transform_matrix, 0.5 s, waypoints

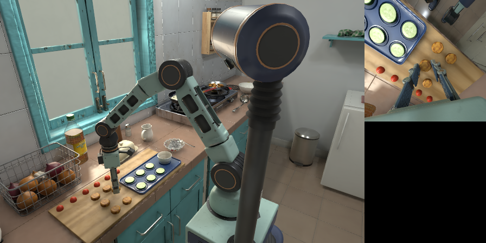R 493 119 70, 0 0 -100, -80 60 0, 38. Base. Camera -209 618 750, 52 -74 -42, -82 -58 0
matrix: -0.600 -0.800 -0.002 0.493 -0.800 0.600 0.001 0.119 0.001 0.002 -1.000 0.070; gripper: 0.038
base: 0.000 0.000 0.000

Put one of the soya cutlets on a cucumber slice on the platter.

matrix: -0.600 -0.800 -0.002 0.512 -0.800 0.600 0.001 -0.058 0.000 0.002 -1.000 0.077
